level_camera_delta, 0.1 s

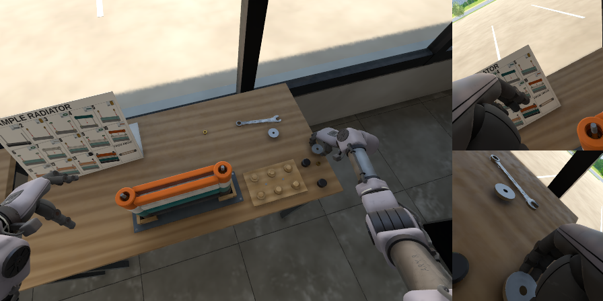R 395 851 426, 0 100 0, -52 0 85, 42, tips 15 13 124, 23 70 126, 5 70 125, -11 40 66, -27 37 60. L -382 538 123, 19 98 6, 30 0 -95, 96, tips 15 12 123, 26 -105 124, 5 -106 125, -16 -106 122, -40 -102 103. Base. Head -17 64. Camera 874, 0 90 44, 100 0 0

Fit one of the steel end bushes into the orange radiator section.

R500500500500500500483t501517498i500494498m500494498r500500497l500500497 B500500500 E500500
